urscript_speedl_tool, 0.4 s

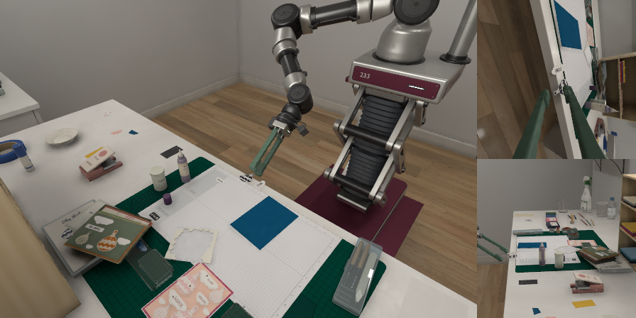R 48 543 687, -55 58 -60, -40 -81 -43, 29. Camera 557, -1 59 80, 100 2 0

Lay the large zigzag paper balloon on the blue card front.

speedl(in_tool([0.001, 0.002, 0.026, -0.58, 0.00, 0.01]), a=5)
rq_move(178)
